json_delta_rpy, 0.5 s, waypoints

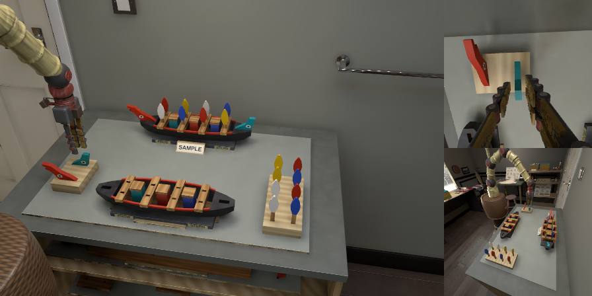R 593 -19 130, -1 0 -100, 100 -2 -1, 29. Base. Camera -464 -735 966, 79 14 -59, 17 -99 -1

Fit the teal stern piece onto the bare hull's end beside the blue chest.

{"arm": {"position": {"x": -0.1, "y": -0.8, "z": -55.4}}}
